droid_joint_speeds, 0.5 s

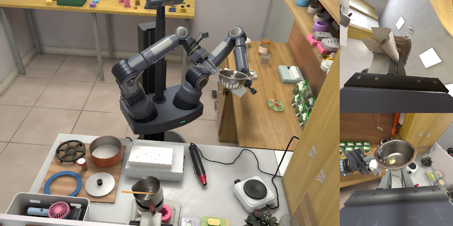R joints -2 33 95 93 98 -82 41, 369 95 416, 73 43 -53, 64 -71 29, 33. L joints 99 32 91 127 91 66 142, 399 202 370, 46 -68 57, -3 63 78, 2. Torso joints 360. Base. Camera 1347 -624 1165, -68 35 -65, 43 90 3

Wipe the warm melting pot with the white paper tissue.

[0.18, 0.10, 0.27, -0.18, 0.29, -0.08, -0.43, 0.81, -0.17, 0.03, -0.13, -0.31, -0.47, 0.19, 0.25, 0.95, 0.000, 0.000, 0.000, 0.000]
